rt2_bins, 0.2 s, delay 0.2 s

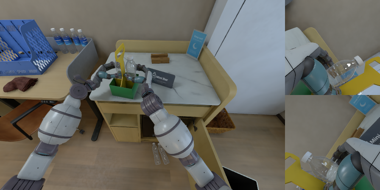R 728 90 1022, 57 82 1, 82 -57 2, 70, tips 21 11 153, 29 102 155, 6 101 155. L 741 170 1018, 22 -97 4, -97 -22 -3, 66, tips 21 -15 153, 30 -101 154, 6 -102 155. Base. Head 3 49. Camera 210 4 1402, 66 3 -75, 5 -100 0

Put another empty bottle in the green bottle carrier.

0 126 125 128 128 128 128 107 129 129 128 128 128 128 128 128 128 128 131 128 128 128 128 113 128 128 128 128 128 128 128 128 128 128 128 128 128 128
